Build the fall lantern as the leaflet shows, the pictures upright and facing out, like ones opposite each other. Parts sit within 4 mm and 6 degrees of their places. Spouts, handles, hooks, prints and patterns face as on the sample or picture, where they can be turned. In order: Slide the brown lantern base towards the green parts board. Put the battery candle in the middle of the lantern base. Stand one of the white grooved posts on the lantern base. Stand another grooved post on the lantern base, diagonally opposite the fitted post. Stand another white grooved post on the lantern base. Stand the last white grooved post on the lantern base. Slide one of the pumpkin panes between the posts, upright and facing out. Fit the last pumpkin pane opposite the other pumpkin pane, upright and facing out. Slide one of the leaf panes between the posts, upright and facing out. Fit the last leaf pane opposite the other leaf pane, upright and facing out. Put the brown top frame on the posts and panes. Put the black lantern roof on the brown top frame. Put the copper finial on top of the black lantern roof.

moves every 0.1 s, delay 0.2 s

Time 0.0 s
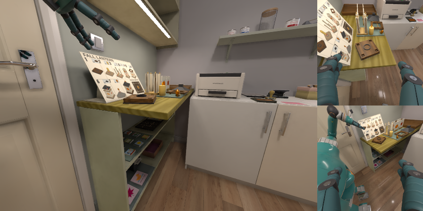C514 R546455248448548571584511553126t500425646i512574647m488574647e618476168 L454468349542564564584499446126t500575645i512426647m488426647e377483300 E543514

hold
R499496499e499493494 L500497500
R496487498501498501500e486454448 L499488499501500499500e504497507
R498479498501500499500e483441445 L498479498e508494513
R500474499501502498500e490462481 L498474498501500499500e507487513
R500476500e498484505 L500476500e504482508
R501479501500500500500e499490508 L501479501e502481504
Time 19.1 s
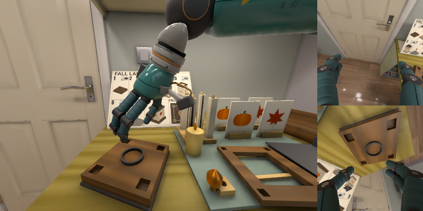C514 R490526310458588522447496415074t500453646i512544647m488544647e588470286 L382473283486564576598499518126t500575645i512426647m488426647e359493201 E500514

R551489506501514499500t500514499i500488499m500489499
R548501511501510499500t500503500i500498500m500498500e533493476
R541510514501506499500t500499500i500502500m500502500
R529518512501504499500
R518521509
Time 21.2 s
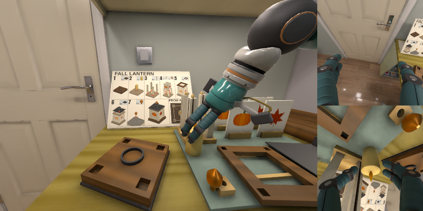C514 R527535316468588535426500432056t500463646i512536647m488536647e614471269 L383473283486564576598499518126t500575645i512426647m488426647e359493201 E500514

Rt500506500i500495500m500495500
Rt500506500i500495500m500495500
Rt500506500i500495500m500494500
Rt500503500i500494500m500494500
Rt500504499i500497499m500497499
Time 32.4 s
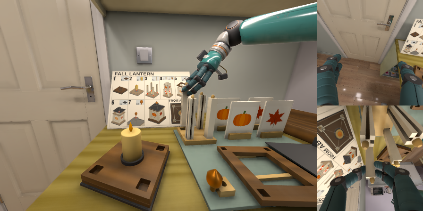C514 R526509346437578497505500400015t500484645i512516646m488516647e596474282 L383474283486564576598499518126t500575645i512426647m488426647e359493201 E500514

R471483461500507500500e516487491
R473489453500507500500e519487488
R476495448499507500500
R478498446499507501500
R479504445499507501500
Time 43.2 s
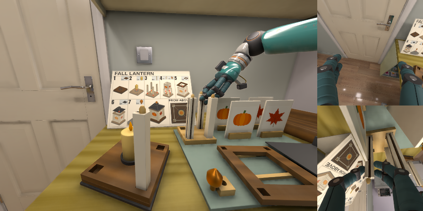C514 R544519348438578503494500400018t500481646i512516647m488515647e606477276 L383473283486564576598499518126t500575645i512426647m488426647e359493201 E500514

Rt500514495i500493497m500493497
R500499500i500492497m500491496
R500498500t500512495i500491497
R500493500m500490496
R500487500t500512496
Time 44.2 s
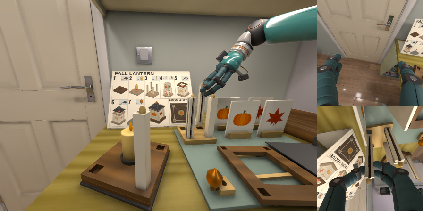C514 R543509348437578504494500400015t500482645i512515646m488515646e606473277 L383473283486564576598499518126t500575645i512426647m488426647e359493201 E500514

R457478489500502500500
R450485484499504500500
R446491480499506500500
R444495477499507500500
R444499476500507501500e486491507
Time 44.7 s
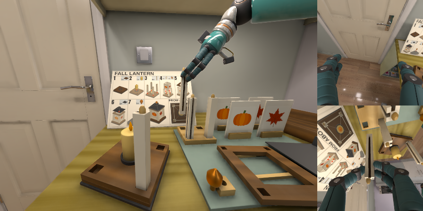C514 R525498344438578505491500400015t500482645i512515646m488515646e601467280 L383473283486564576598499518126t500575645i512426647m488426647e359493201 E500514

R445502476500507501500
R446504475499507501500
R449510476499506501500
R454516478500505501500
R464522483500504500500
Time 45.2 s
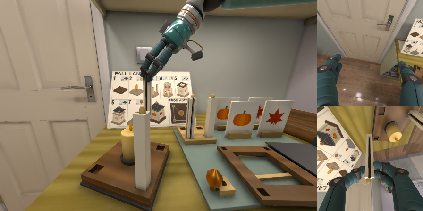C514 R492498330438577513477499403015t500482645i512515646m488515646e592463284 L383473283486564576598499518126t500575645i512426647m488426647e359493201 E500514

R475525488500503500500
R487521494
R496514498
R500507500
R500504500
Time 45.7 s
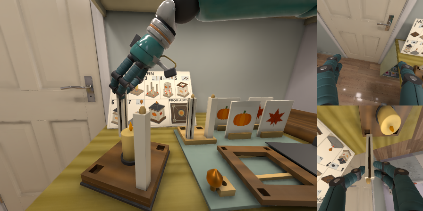C514 R477509323438577517472498404015t500482645i512515646m488515646e583465288 L383473283486564576598499518126t500575645i512426647m488426647e359493201 E500514

R500502500
hold
hold
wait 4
R500501501500501499500
R500502501501502498500
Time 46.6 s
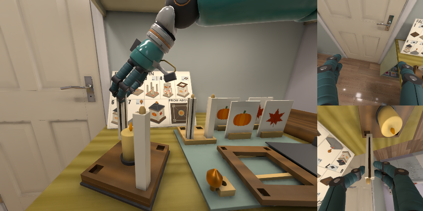C514 R477511323438577516472498404015t500482645i512515646m488515646e583466288 L383473283486564576598499518126t500575645i512426647m488426647e359493201 E500514

R500503501502502498500
R501502501502502499500
R501502501501502499500
hold
hold
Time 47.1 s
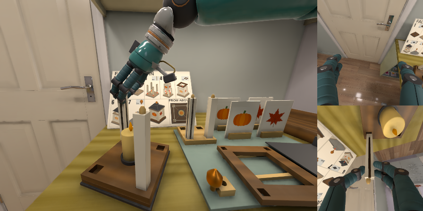C514 R477512324441578520469501405015t500482645i512515646m488515646e582465288 L383473283486564576598499518126t500575645i512426647m488426647e359493201 E500514

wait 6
R500503500
R500506500500500499500
R500507500
R499506500
R499505500
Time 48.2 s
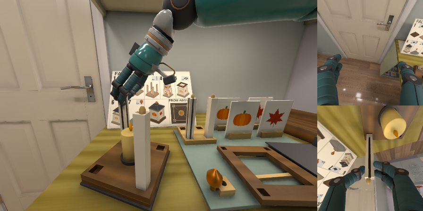C514 R477513324442579520469502405015t500482645i512515646m488515646e582466289 L383473283486564576598499518126t500575645i512426647m488426647e359493201 E500514

R500505500
R501505501500500500500
hold
hold
hold
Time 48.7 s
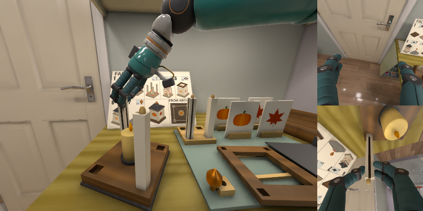C514 R477515324441578521469502405015t500483645i512515646m488515646e582467289 L383473283486564576598499518126t500575645i512426647m488426647e359493201 E500514

hold
R500506500t500519491i500485494m500485494
R500508500t500526487i500480491m500480491
R501510500500500500500t500526486i500479491m500479491
R501511500
R501513500
R501515501t500525487i500479491
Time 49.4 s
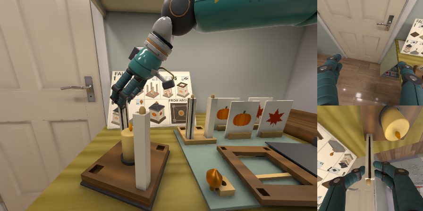C514 R477515324441578521469502405014t500484644i512515646m488514646e582467289 L383473283486564576598499518126t500575645i512426647m488426647e359493201 E500514

R502516501499501499500
R502517501
hold
hold
hold
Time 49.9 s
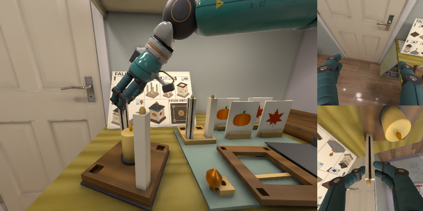C514 R477517324440577522468502405014t500484644i512515646m488514646e582469289 L383474283486564576598499518126t500575645i512426647m488426647e359493201 E500514

R502508500t500519492i500484494m500484494
R503503500t500507497i500494498m500494498
R502502500t500499500i500501500m500501500
R502501500t500498500i500502500m500502500
R501496500t500497500i500503500m500503500
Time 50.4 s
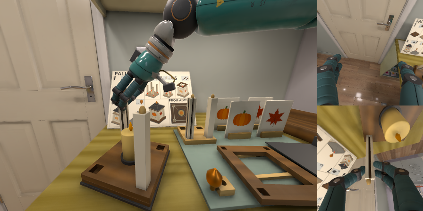C514 R477516324440577521468502405015t500483644i512516646m488515646e583468289 L383473283486564576598499518126t500575645i512426647m488426647e359493201 E500514

R500490500t500496500i500504500m500504500
R500480500t500493500i500507500m500508500
R500475499t500495501
R499478497
R498486493t500498501
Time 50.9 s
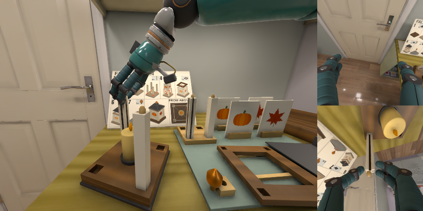C514 R478510324441578522468502405028t500477644i512521646m488521647e583466288 L383473283486563576598499518126t500575645i512426647m488426647e359493201 E500514

R498494488
R497500484
R497502486e501496499
R498502490e501496499
R499501495
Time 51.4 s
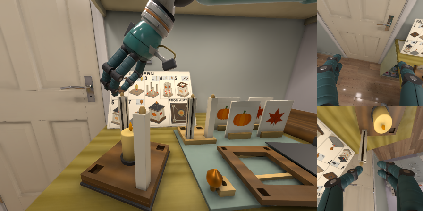C514 R476505318441578521468502405033t500474645i512524646m488525647e583462288 L383473283486564576598499518126t500575645i512426647m488426647e359493201 E500514

R499501497
hold
hold
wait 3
R501504500
R501508500
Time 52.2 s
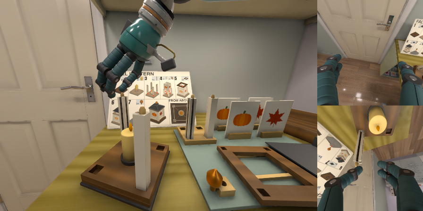C514 R476506316441578521468502405034t500474645i512524646m488525647e583461288 L383473283486564576598499518126t500575645i512426647m488426647e359493201 E500514

R501510500
R501510500
R501510500
R501513500500500500500
R501516501
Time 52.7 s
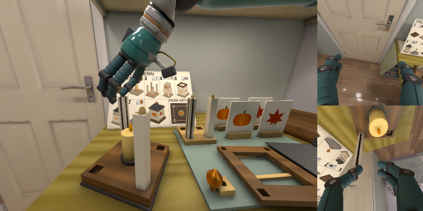C514 R476509316440577522468502405033t500474645i512524646m488525647e583463288 L383473283486564576598499518126t500575645i512426647m488426647e359493201 E500514

R502520501
R502522501t500496502
R502522502
R502522501t500493503
R502521501t500492504
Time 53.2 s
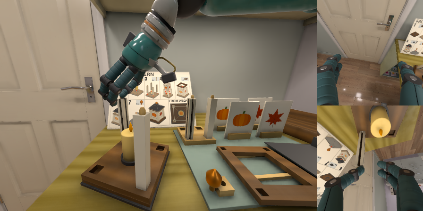C514 R476510317439576524469505405029t500479643i512524646m488525647e584464288 L383474283486564576598499518126t500575645i512426647m488426647e359493201 E500514

R502517500t500491505
R502512500t500490505
R501506500t500490505
R501500500t500491503
R500495500
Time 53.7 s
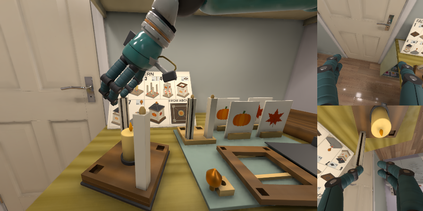C514 R476510317440576524469505405033t500475645i512524646m488525647e584464288 L383474283486564576598499518126t500575645i512426647m488426647e359493201 E500514

R499489500t500497500
R499490500t500500499
R500496500t500505498
Rt500506498
hold
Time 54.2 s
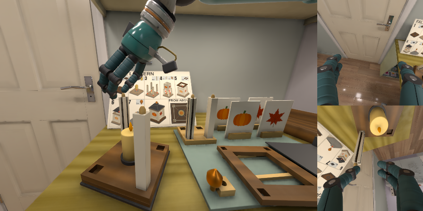C514 R476506316441577522468502405039t500468647i512524646m488525647e583462288 L383473283486563576598499518126t500575645i512426647m488426647e359493201 E500514

hold
hold
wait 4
R501502506
R501502512499500500500
R501502518498501500500
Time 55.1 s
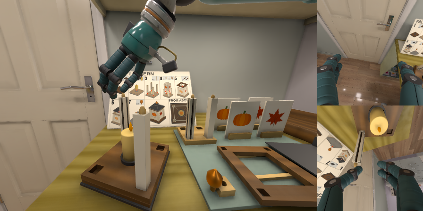C514 R476506316441577522468502405034t500474645i512524646m488525647e583462288 L383473283486564576598499518126t500575645i512426647m488426647e359493201 E500514

R501503520e495501502
R501509516499501500500
R501513509
R500515503
R500513501
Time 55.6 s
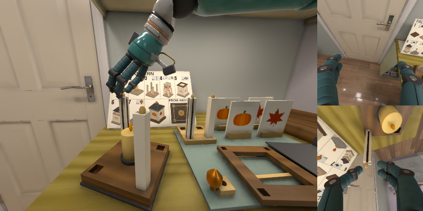C514 R477508325441578521467500406034t500474645i512524646m488525647e582463288 L383473283486564576598499518126t500575645i512426647m488426647e359493201 E500514

R500509500
hold
hold
hold
hold
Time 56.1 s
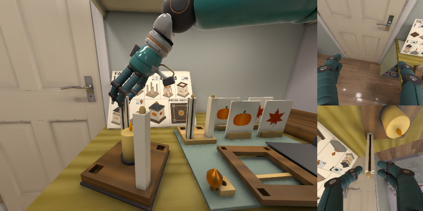C514 R477514326441578521467500406034t500474645i512524646m488525647e582466289 L383473283486564576598499518126t500575645i512426647m488426647e359493201 E500514

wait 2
R500499501
hold
R500500500
hold
Rt500504500i500497500m500496500
R500504500t500505500i500496500m500495500
R500508500t500505500m500495500
R500508500t500505500i500496500m500495500
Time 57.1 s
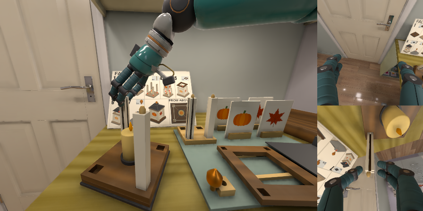C514 R477513326441578521467500406031t500475645i512523646m488524647e582466289 L383473283486564576598499518126t500575645i512426647m488426647e359493201 E500514

R500506500t500505500i500496500m500495500
R500504500t500505500i500496500m500495500
Rt500505500i500496500m500495500
R500501499t500499500i500496500m500499500
R500501497t500503499i500499500m500498499
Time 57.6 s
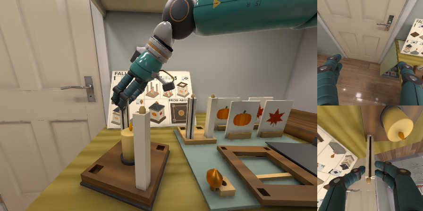C514 R477517326441578521467500406018t500482646i512518646m488517647e582468289 L383473283486564576598499518126t500575645i512426647m488426647e359493201 E500514

R500501497t500508497i500496499m500494498
R500501497t500514494i500493497m500491496
R500501497t500514495i500492497m500491497
Rt500514495i500492497m500490497
Rt500513495
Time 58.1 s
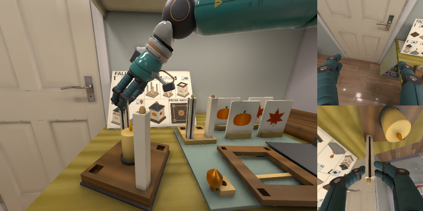C514 R477517324441578521467500406016t500483645i512516646m488516646e582468289 L383473283486564576598499518126t500575645i512426647m488426647e359493201 E500514

hold
Rm500489496
hold
Rt500510496i500494498m500492497
R500500500t500503499i500498499m500497499
Rt500499500i500501500m500501500
Rt500498500i500502500m500502500
Rt500497500i500503500m500503500
Rt500496500i500504500m500504500
Rt500488500i500512500m500512500
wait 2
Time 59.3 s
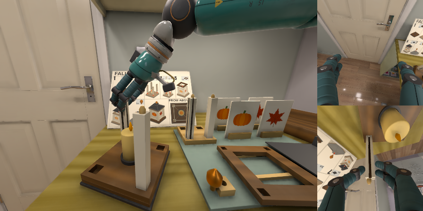C514 R477517324441578521467500406022t500480645i512519646m488519647e582468289 L383473283486564576598499518126t500575645i512426647m488426647e359493201 E500514

hold
R500499500
R500494500
R500487500
R500479500
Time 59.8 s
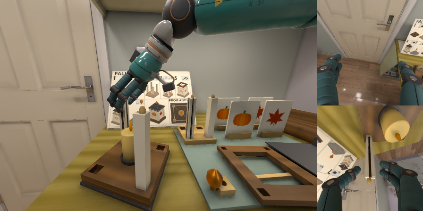C514 R477516324441578521467500406044t500469645i512530646m488530647e582468289 L383473283486564576598499518126t500575645i512426647m488426647e359493201 E500514

R502473500
R510472500499498499500
R520472501499496499500
R535475504500493499500
R546478506500490499500
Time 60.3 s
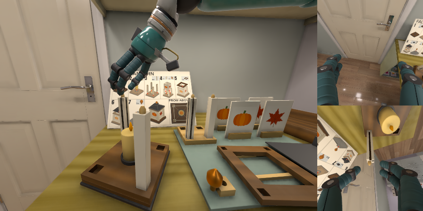C514 R480504324441579519469500405044t500469645i512530646m488530647e583462288 L383473283486564576598499518126t500575645i512426647m488426647e359493201 E500514

R554484507500490499500
R556490507500490499500
R557495508499489499500
R557497508499489500500e527503482
R558500508500489500500
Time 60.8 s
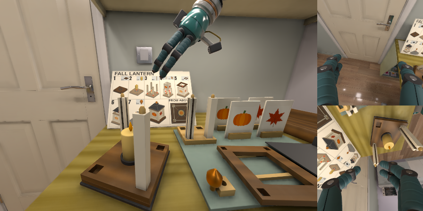C514 R504495327440580511483501401044t500469645i512530646m488530647e599461280 L383473283486564576598499518126t500575645i512426647m488426647e359493201 E500514

R557503508500490500500
R551510507500491500500
R543515507500492500500
R532521505500493500500
R522523504500495500500
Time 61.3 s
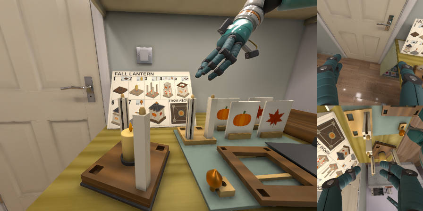C514 R537498330440580498503500400044t500469645i512530646m488530647e612464271 L383474283486564576598499518126t500575645i512426647m488426647e359493201 E500514

R512519502
R504513501
R500508500
R499504500
hold
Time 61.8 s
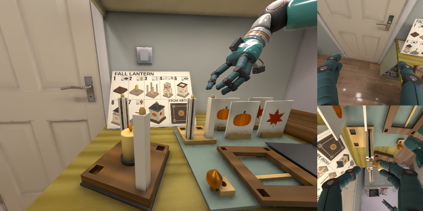C514 R545507331440579494509500400044t500469645i512530646m488530647e614469269 L383474283486564576598499518126t500575645i512426647m488426647e359493201 E500514

hold
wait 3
R500507500500501500500t500505500i500496500m500495500
R500514500
R500519500500501500500t500505500i500496500m500495500
R500520500t500505500i500496500m500495500
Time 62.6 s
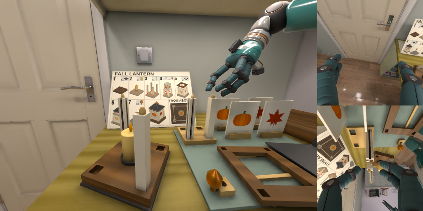C514 R545508331440580495509500400043t500470645i512530646m488529647e614470269 L383474283486564576598499518126t500575645i512426647m488426647e359493201 E500514

R500519500t500505500i500496500m500495500
R500516500t500505500i500496500m500495500
R500509500t500505500i500496500m500495500
Rt500505500i500496500m500495500
R500500500t500505500i500496500m500495500
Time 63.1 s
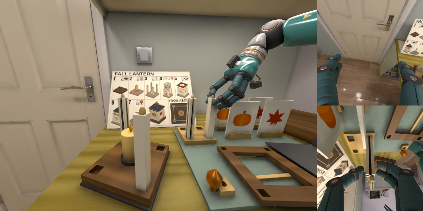C514 R545518331440580495508500400027t500478645i512523646m488521647e615475269 L383474283486564576598499518126t500575645i512426647m488426647e359493201 E500514

Rt500505500i500496500m500495500
Rt500505500i500496500m500495500
Rt500499500i500496501m500500499
Rt500503499i500499500m500497499
Rt500508496i500496498m500493497
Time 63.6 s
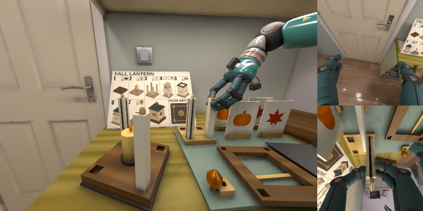C514 R545519331440580495508500400017t500483646i512519646m488517647e615475269 L383474283486564576598499518126t500575645i512426647m488426647e359493201 E500514

Rt500514495i500493497m500489497
R500499500t500514494i500491496m500489496
R500498500t500513495
R500493500m500489496
R500488500
